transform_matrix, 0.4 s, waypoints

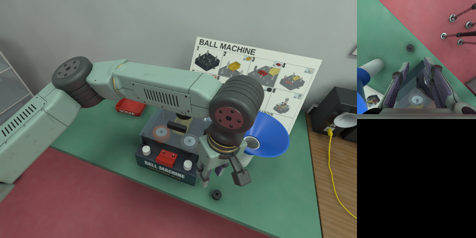R 326 -521 121, 0 0 -100, -30 95 -1, 36. Base. Camera 131 -409 556, 66 -7 -75, -8 -100 3
matrix: -0.953 -0.304 0.003 0.326 -0.304 0.953 -0.005 -0.521 -0.002 -0.006 -1.000 0.121; gripper: 0.036
base: 0.000 0.000 0.000

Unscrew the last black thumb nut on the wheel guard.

matrix: -0.975 0.221 -0.001 0.390 0.221 0.975 0.001 -0.466 0.001 0.001 -1.000 0.175
